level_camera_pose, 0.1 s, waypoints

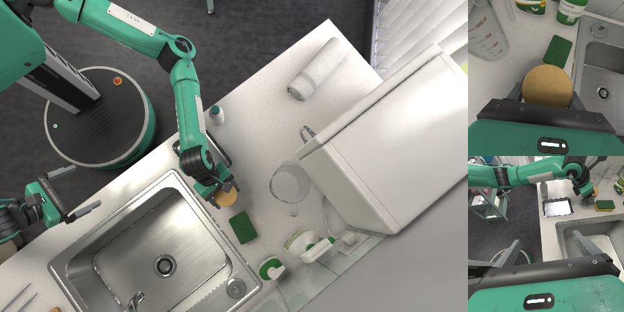R -400 895 43, 61 66 45, 63 -5 -78, 110. L -23 1079 20, 39 81 -45, -75 -1 -66, 72. Camera 1162, 0 99 14, 100 0 0
R400724261561566545563495422110 L494770255539581455425499434072

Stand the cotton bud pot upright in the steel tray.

L494767255539580455425499434067
